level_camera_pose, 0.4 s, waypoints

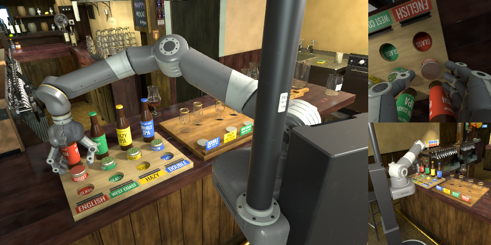R -422 527 728, 0 100 1, -97 0 -25, 69, tips 0 -47 175, 30 45 178, 0 45 178, -30 45 178. Base. Camera 622, -2 46 89, 100 4 0
R394632432500600501403500475069t500500500i500500500m500500500r500500500 B500500500

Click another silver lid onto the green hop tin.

R409629431500600500400500499067t500501500
